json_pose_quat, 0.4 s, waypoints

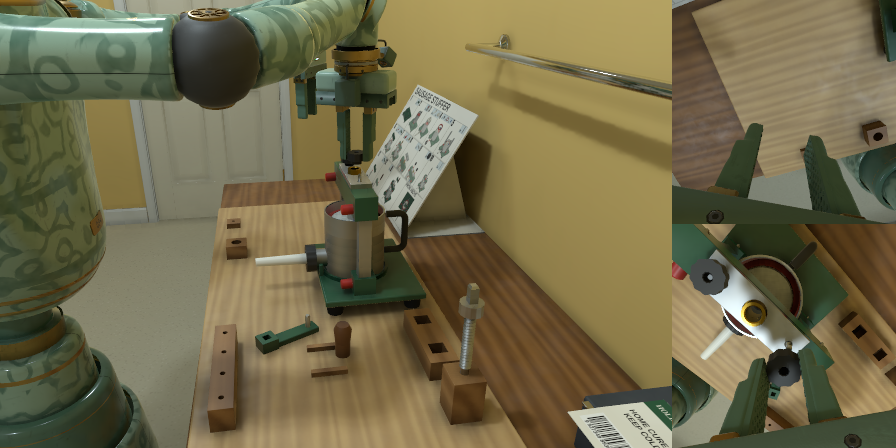R 564 -46 267, 1 0 -100, 85 -52 1, 26. L 524 298 265, 0 0 -100, -52 -85 0, 36. Base. Camera 412 -822 485, 14 91 -39, 99 -15 -1
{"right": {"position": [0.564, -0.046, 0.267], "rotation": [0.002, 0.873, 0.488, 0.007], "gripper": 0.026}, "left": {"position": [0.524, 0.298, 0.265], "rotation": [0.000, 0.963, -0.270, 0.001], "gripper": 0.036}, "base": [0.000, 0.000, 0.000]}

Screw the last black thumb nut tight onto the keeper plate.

{"right": {"position": [0.567, -0.047, 0.256], "rotation": [0.004, 0.873, 0.487, 0.009], "gripper": 0.000}, "left": {"position": [0.523, 0.298, 0.266]}}
